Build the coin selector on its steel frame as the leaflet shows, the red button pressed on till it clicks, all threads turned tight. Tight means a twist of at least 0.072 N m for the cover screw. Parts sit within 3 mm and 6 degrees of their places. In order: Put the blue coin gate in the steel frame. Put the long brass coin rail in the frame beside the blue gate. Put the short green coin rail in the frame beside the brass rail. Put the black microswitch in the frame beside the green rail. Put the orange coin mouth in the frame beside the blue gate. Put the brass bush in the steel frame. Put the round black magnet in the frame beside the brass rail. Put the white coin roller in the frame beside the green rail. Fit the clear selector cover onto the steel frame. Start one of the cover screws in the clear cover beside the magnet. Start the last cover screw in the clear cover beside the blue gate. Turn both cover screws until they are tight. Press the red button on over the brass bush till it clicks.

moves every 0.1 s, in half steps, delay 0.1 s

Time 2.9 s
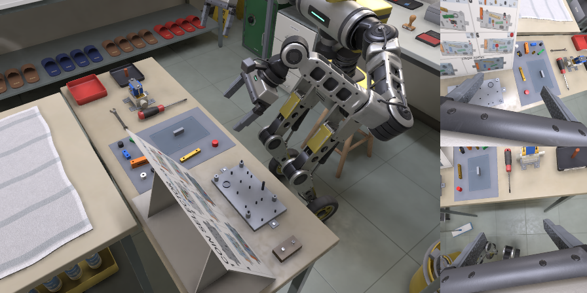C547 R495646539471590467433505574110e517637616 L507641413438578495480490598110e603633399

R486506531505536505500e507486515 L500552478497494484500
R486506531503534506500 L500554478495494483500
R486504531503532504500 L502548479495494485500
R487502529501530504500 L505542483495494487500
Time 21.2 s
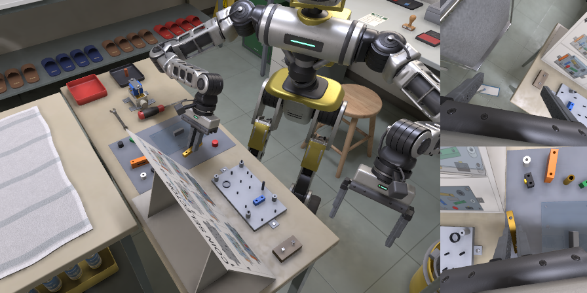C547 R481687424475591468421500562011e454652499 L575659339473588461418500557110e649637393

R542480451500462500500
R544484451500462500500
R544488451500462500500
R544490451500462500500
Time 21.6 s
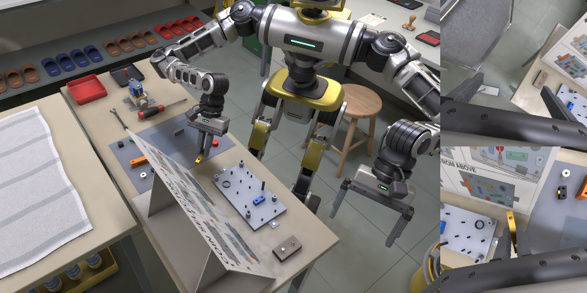C547 R489684415483591462408500540011e455652492 L575659339473588461418500557110e649637393

R544492451500462498500
R543494449500462498500
R546498451500462500500
R546498451498464500500
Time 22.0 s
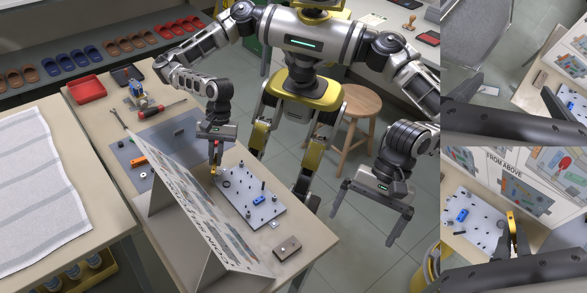C547 R498682404495591460401500513011e459652483 L575659339473588461418500557110e649637393

R546500453498464500500
R544502451500462500500
R544506453500462500500
R542510453500462500500
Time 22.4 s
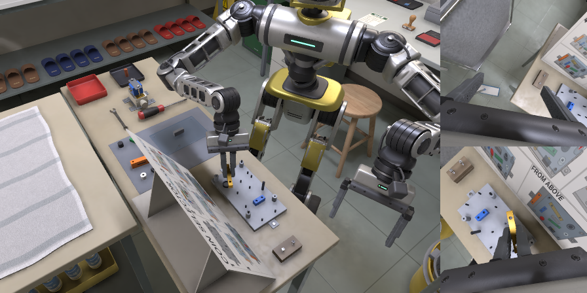C547 R509683392507592460402500481011e465651472 L575659339473588461418500557110e649637393

R540514456500464498500
R532528467500470498500
R521540480498478500500
R509540492
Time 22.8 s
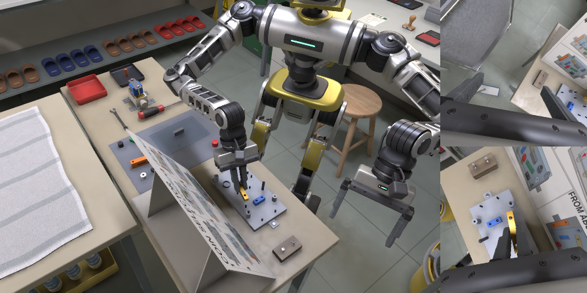C547 R516688386516592463408500461011e469651466 L575659339473588461418500557110e649637393

R502532498
R500518500500500500500
hold
hold
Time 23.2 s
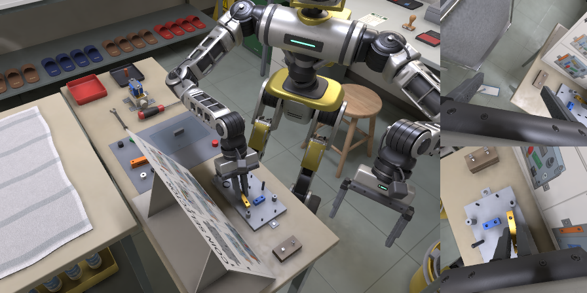C547 R517693385517591463409500458011e471654467 L575659339473588461418500557110e649637393

hold
R498502502
R498506502
R500508502
R500508500
R500512500
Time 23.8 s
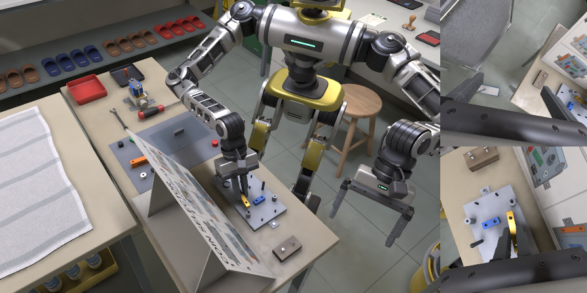C547 R517695385517591463409500458011e471654467 L575659339473588461418500557110e649637393

R500516500
R500512500
R500506500
hold
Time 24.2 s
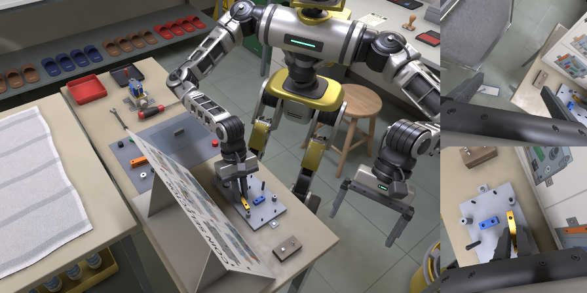C547 R516697385517591463409500458011e471655467 L575659339473588461418500557110e649637393

hold
R500500500502500500510
hold
hold
hold
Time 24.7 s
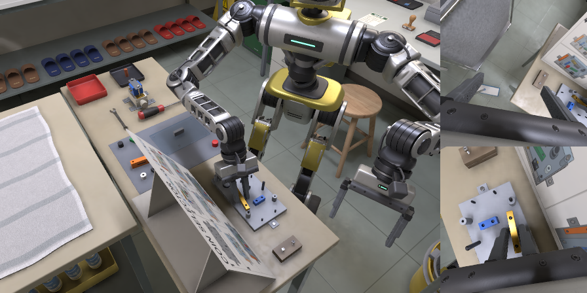C547 R517697385517592464409500458021e471655467 L575659339473588461418500557110e649637393

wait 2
R500484500
R500466500
R500452500
R496450503500504500500
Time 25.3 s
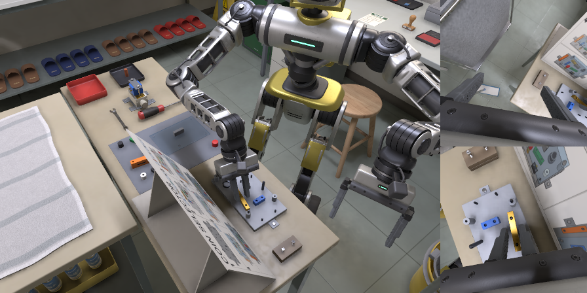C547 R516694385517592464409500458021e471654467 L575659339473588461418500557110e649637393

R484460511500516500500
R469472520500528500505
R463484528500534500500
R457490533500536500500
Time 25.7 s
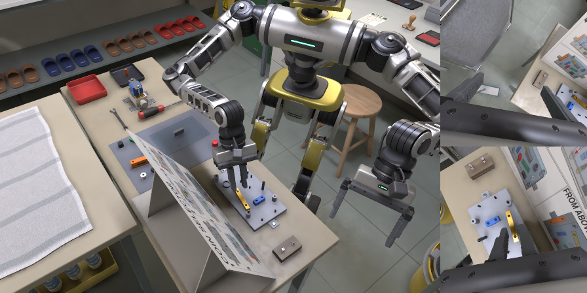C547 R513685387513591462405500469025e468651468 L575659339473588461418500557110e649637393

R455492533500536500500
R455494533500536500500
R455496533500536500500
R453496533500536500500
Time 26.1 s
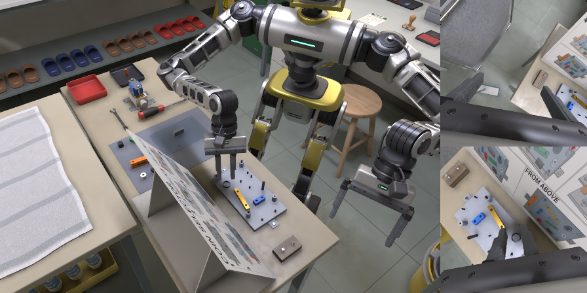C547 R504683394502591459400500495026e463651475 L575659339473588461418500557110e649637393

R453496533500536500500
R453498533500536500500
R455498533500536500500
R453498533500536502500
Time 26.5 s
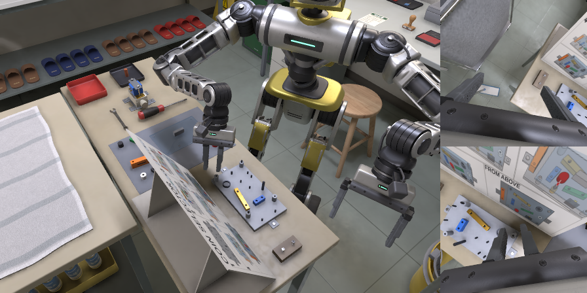C547 R492682403490591460403501526026e458651483 L575659339473588461418500557110e649637393

R454498535502536502500
R454500535500536500500
R453500533500536500500
R455500533500536500500
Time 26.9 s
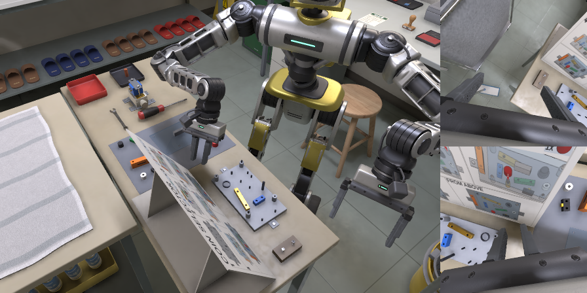C547 R484682409481591464412500548026e456651488 L575659339473588461418500557110e649637393

R455500533500538500500
R454500535502538502500
R454500535502536502500
R453502533500536500500
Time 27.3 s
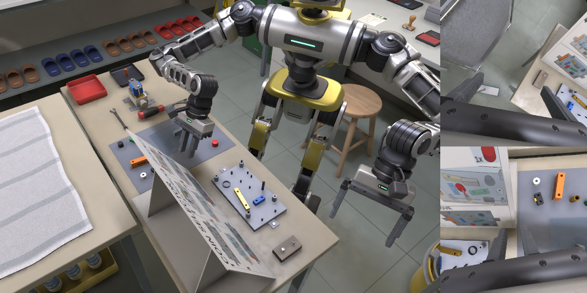C547 R474682417471591471429500570026e454650493 L575659339473588461418500557110e649637393

R453502533500536500500
R453502533500536500500
R453502533500536500500
R453504533500536500500
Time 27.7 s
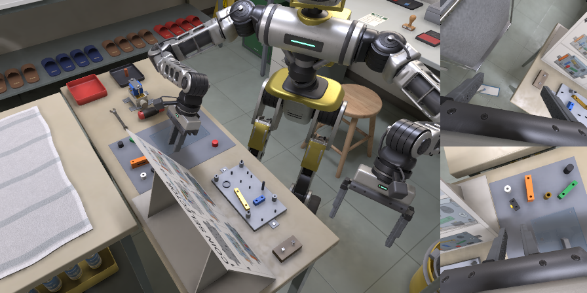C547 R462682425464591480453501588026e452650500 L575659339473588461418500557110e649637393

R453504533500536502500e494488520
R455502531500536502500e491480518
R455502531500536500500e489478518
R453506531500536500500e491482518
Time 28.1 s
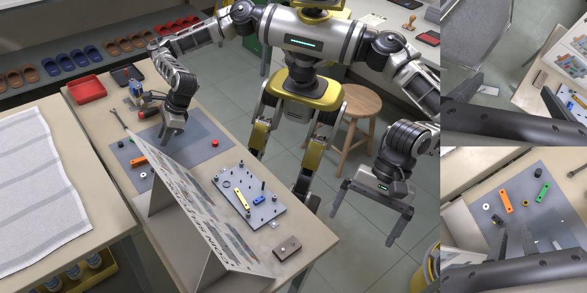C547 R453683432460591491479500598026e451646504 L575659339473588461418500557110e649636393

R453506531500536500500e497494515
R455506531502536500500e498498513
R455508531502536500500
R453508529500536502500
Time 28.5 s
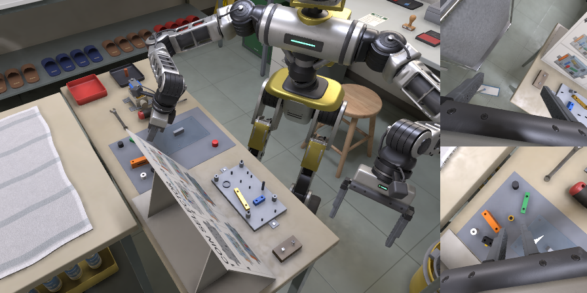C547 R444684438459591501503500600026e450645507 L575659339473588461418500557110e649636393

R454510527500536502500
R456512527500536500500
R461518522500534500500
R467522519500530500500
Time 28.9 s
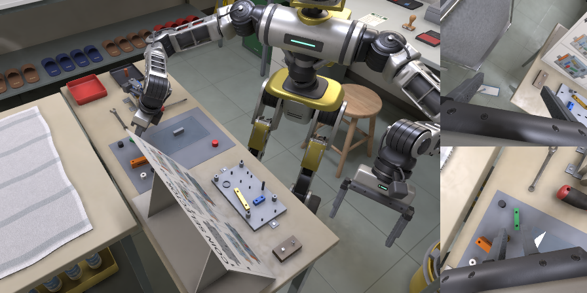C547 R434687444461591512530500595026e450645508 L575659339473588461418500557110e649636393

R481524510500518500500
R494524503
R500516500
hold
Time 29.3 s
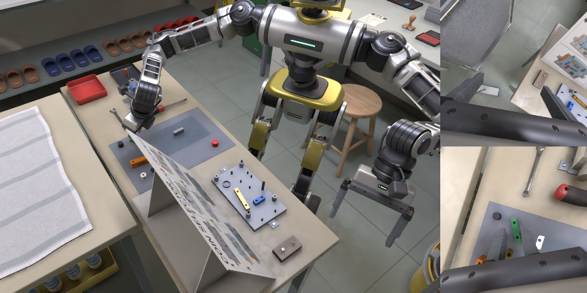C547 R429692446463591518543500590026e450647508 L575659339473588461418500557110e649636393

hold
R500510502500500502500
R502520502
R502526502
